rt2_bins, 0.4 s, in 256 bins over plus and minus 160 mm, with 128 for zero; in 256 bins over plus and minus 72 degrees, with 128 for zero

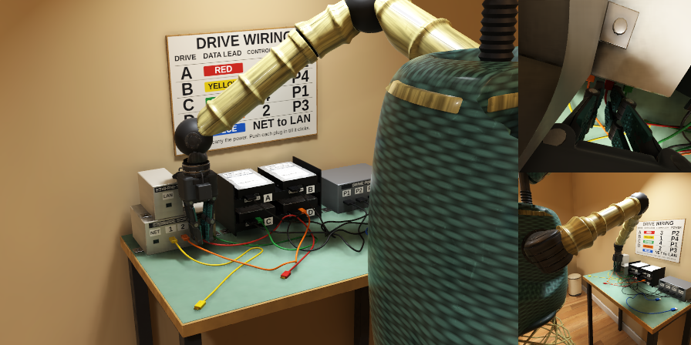R 735 122 48, -5 1 -100, -10 -100 0, 13. Base. Camera -493 692 619, 82 -49 -30, -52 -85 -3

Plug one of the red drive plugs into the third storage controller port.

0 133 128 129 128 128 128 237 128 128 128
